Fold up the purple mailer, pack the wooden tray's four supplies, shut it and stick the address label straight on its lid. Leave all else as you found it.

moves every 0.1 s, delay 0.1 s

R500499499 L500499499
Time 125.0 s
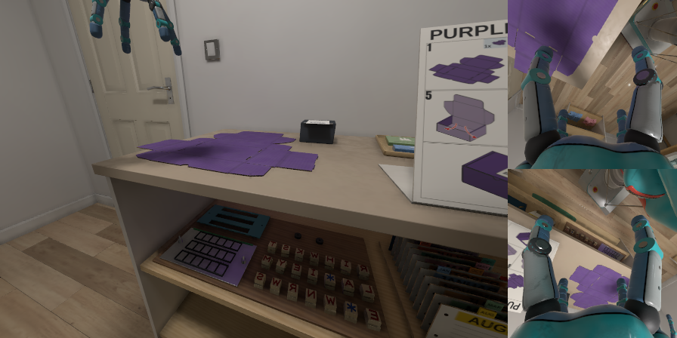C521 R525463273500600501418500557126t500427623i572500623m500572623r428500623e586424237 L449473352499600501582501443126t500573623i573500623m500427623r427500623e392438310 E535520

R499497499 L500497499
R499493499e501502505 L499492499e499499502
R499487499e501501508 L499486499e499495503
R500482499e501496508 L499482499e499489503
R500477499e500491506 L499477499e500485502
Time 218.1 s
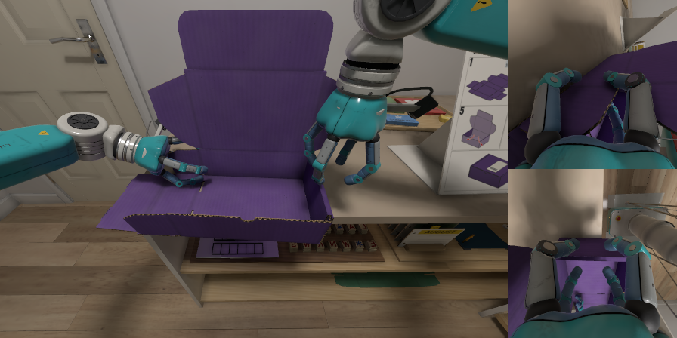C542 R535550307500600500430500428052t500467623i532500623m500533623r467500623e602505282 L472566328591540510530419550046t500530623i530500623m500471623r470500623e396528258 E500541

R499508500
R499508500
R500508500
R500508500
R501508500
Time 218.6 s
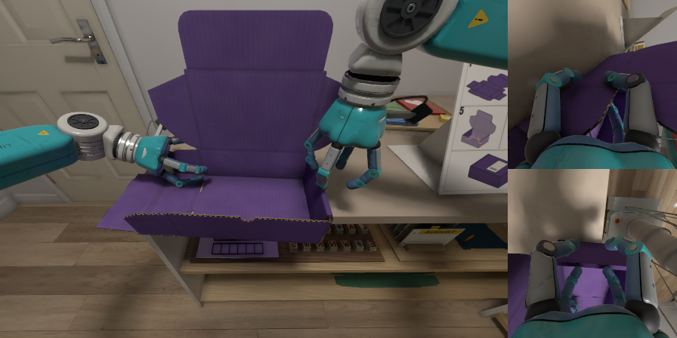C542 R535553308500600500433500426052t500467623i533500623m500533623r467500622e603506281 L472566328591540510530419550046t500530623i530500623m500471623r470500623e397528258 E500541

hold
hold
hold
Rm500500502r499500502
R501504500
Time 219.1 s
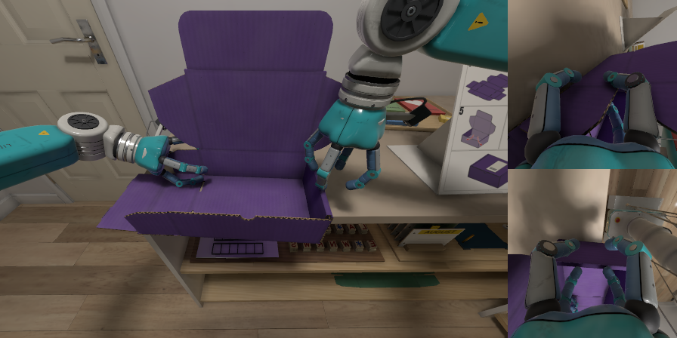C542 R535553308499600500433499426052t500467623i533500623m500533622r467500622e603506281 L473566328591540510530419550046t500530623i530500623m500471623r470500623e397528258 E500541

R501494499 Lm500476500
R496485500500502498500 Lt500500499
R479483501500506499500
R463489500500509500500m500500499r500500499
R460497500500507500500 Lm500476501
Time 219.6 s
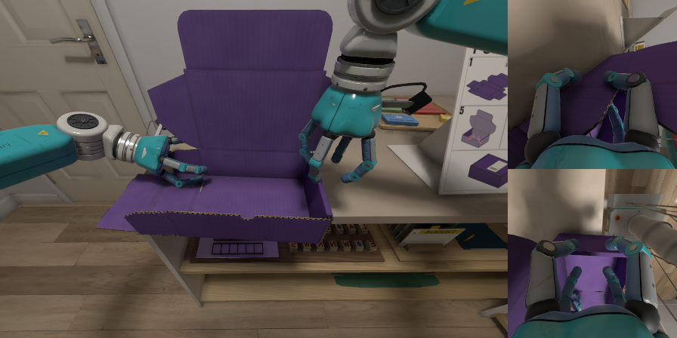C542 R530548308500600500429500430052t500467623i533500623m500533624r466500624e600505283 L472566328591540510530419550046t500530623i530500623m500471623r470500623e396528258 E500541

R465503501500504500500
R471510502 Lt500499500
R477516502500500500500 Lt500499501
R486522501
R494526500
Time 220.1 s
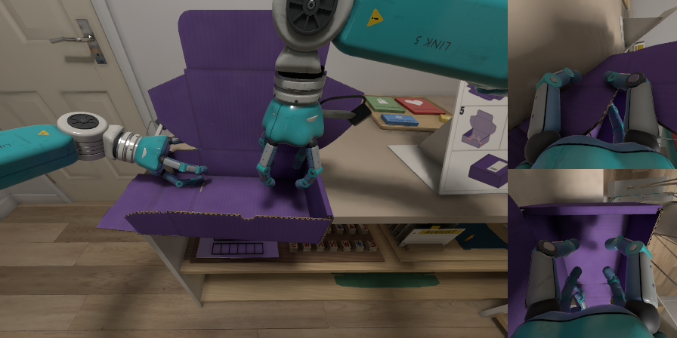C542 R514555308500600500425500434052t500467623i533500623m500533623r466500623e582508286 L473566328591540510530419551046t500530623i530500623m500471623r470500623e397528258 E500541

R498527499
R500525499
R500524500
R500522500 L499507497
R500517500 L499502497e501504496
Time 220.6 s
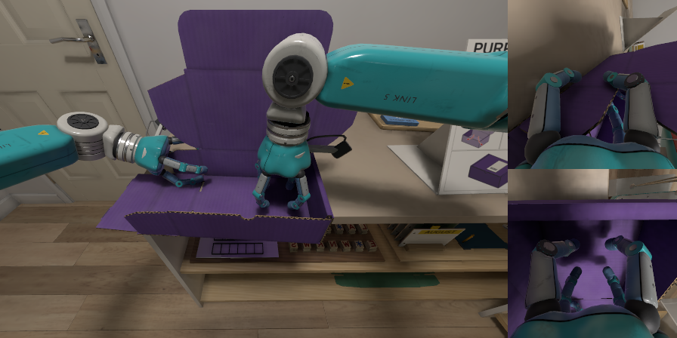C542 R513568308500600500425500434052t500467623i533500623m500533623r466500623e581513284 L473566328591540510530419551046t500530624i530500623m500471623r470500623e396528258 E500541

R500512500 L496496497499499500500e497503494
R499509499 L481494497496496500500
R500508499 L466495499493493500500t500504500i503500500m500481498r496500500
R500506499 L456496500491491500500m500488498
Rr500500501 L457496501489489500500t500503499i503500500m500495499r497500500
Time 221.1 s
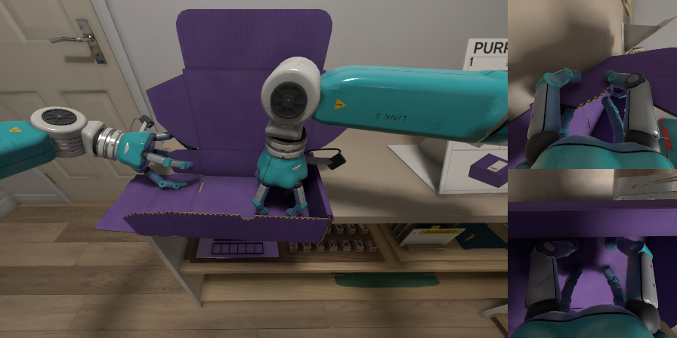C542 R513572309500600500425500434052t500467623i533500623m500533623r467500623e581515282 L463563328590541513527423558068t500532624i531500623m500451624r469500623e392527255 E500541

Rt500499501 L469495501485486503500t500497499i496500499m500493498r503500499
L482493502481483506500t500490497i487500496m500514499r514500496
Ri500500501r500500501 L487492502480482508500t500480493i473500488m500533495r528500489
L488492502480482508500t500504501i505500501m500507500r496500501
L488492502480482508500t500510503m500504501
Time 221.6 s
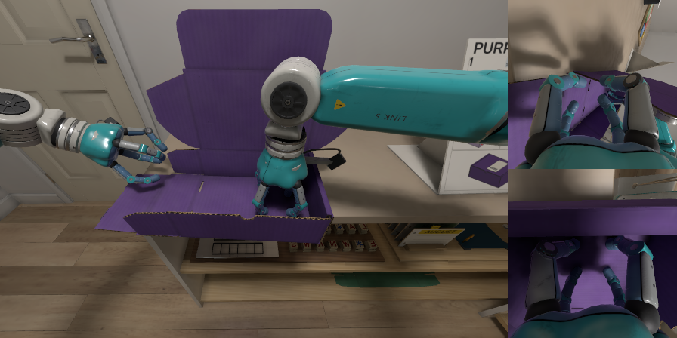C542 R513572309500600500425500434052t500467623i533500623m500533623r467500623e581515282 L450561329580555523512447584042t500520619i516500617m500465622r484500618e380519251 E500541

Rm500500501 L488492502480482508500t500508502i511500504m500504500r489500504
L488492503480482508500t500505501i508500502m500505501r491500502
L488493503480482508500m500504500
L488494503479481508500
Rt500498501 L488496503480481507500
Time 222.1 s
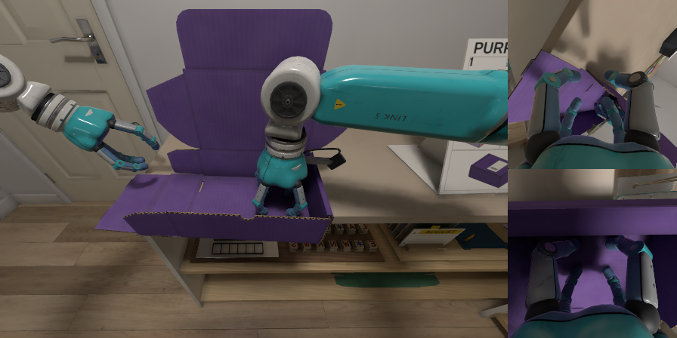C542 R513572309500600500425500434052t500467623i533500623m500533623r467500623e581515282 L443558330563574523487481597052t500532623i531500623m500467623r468500623e373507256 E500541

L491501504480482508500
Ri499500502 L496506504479482508500i501500500
Ri499500501 L502509504480482508500
L506510502480482508500
R501507498500500500500t500498500 L508510502480482508500
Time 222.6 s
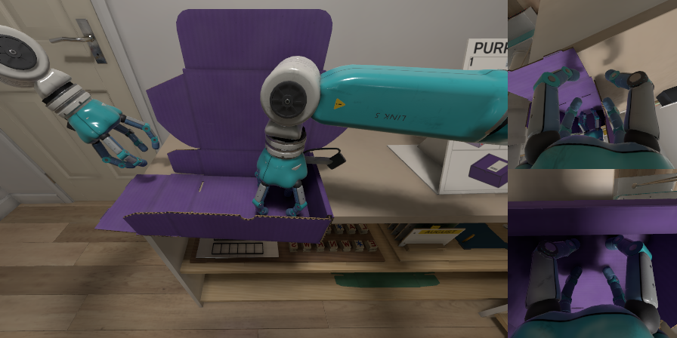C542 R513572309500600500425500434052t500467623i533500623m500533623r467500623e581515282 L441561331546588510455513589053t500533623i533500623m500467623r467500623e377501265 E500541

Rm500501500r499500501 L507508502482484507500
L504505501489490505500
hold
hold
hold
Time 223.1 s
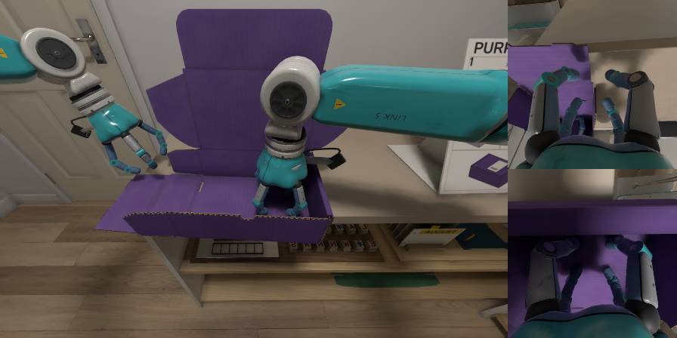C542 R513572308500600500425500434053t500466623i533500623m500533623r467500623e581515282 L443564331537593498438526574053t500533623i533500623m500467623r467500623e384501272 E500541

Rr499500500
hold
hold
Rr498500501 L500499499
hold
Rt500501500 L500499500
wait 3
R501508499
L507499499
